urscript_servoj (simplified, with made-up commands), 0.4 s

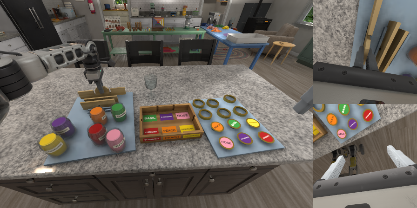R joints 119 72 -92 112 -71 110 -137, 357 -330 248, 0 0 -100, 0 -100 0, 110. L joints 89 38 -94 45 -88 86 -63, 584 373 65, 0 0 -100, -94 -33 0, 8. Torso joints 355. Base. Head 9 42. Camera 123 13 426, 74 12 -67, 16 -99 0
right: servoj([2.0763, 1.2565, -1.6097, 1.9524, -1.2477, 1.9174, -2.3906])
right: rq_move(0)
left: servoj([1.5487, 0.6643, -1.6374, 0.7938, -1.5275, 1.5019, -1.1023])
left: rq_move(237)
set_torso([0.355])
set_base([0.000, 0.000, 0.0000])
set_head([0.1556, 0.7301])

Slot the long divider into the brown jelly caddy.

right: servoj([2.0811, 1.2529, -1.6065, 1.9470, -1.2433, 1.9241, -2.3904])
left: servoj([1.6746, 0.7038, -1.6816, 1.0769, -1.4828, 1.5691, -0.8777])
left: rq_move(254)
set_torso([0.352])
set_base([0.000, 0.000, -0.0001])
set_head([0.1577, 0.7300])
